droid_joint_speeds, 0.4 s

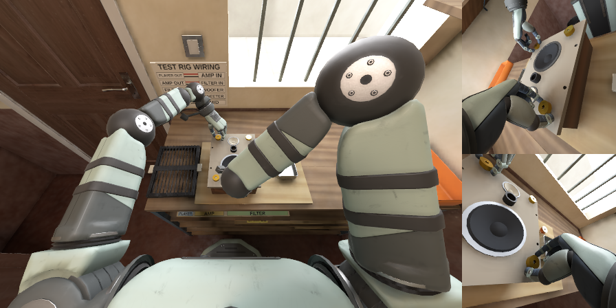R joints 135 -8 56 132 68 -1 73, 382 -79 124, 0 1 -100, 83 -56 -1, 16, tips 13 20 104, 12 60 105, 6 37 62, -8 34 55. L joints 103 4 29 42 -20 -78 -95, 575 57 123, 0 0 -100, 52 86 0, 16, tips 13 -19 104, 12 -59 106, 6 -36 62, -9 -34 55. Torso joints 753. Base. Head 0 55. Camera 129 1 635, 57 0 -82, 0 -100 0

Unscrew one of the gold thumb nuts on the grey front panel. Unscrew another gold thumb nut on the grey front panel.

[0.01, 0.00, 0.00, 0.00, 0.00, 0.00, -0.02, 0.85, 0.000, 0.010, 0.000, 0.000, -0.007, -0.002, 0.000, 0.000, 0.000, 0.000, 0.000, 0.000, 0.02, 0.01, 0.00, 0.04, 0.00, 0.03, 0.02, 0.89, 0.002, -0.014, 0.000, 0.003, 0.017, 0.000, 0.000, 0.000, 0.000, 0.000, 0.000, 0.000, 0.000, 0.000, 0.000, 0.000, 0.00, 0.00]
